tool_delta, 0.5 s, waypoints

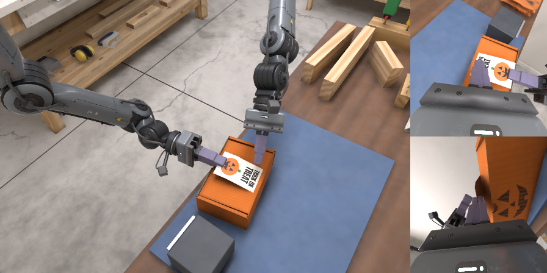R 5 689 463, 90 8 -43, -8 100 4, 0. L 99 654 446, -17 67 -72, -97 0 24, 0. Base. Camera 1596, -4 78 63, 100 5 0

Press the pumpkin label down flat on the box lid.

R500502500500500500499 L490504545500500500501 B500500500
